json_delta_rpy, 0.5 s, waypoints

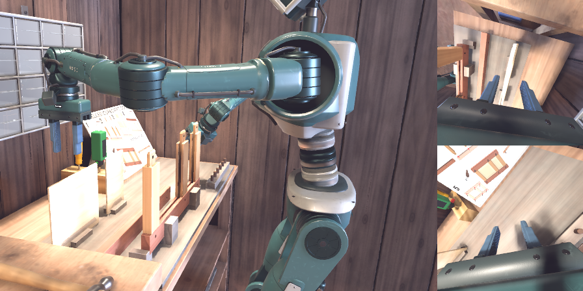R 435 -299 918, 61 -19 -77, -55 -80 -24, 45. L 582 236 1038, 0 0 -100, 100 0 0, 45. Base. Camera 51 1006 1279, 19 -95 -24, -98 -21 5

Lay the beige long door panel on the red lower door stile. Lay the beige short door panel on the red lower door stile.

{"right": {"position": {"x": 88.4, "y": 141.5, "z": 74.8}, "rotation": {"roll": 9.8, "pitch": 15.9, "yaw": -25.6}}, "left": {"position": {"x": 1.5, "y": 25.1, "z": -15.4}, "rotation": {"roll": 0.0, "pitch": 0.0, "yaw": -0.5}}, "base": {"forward": -0.2, "left": 0.2, "turn_left": 0.0}}
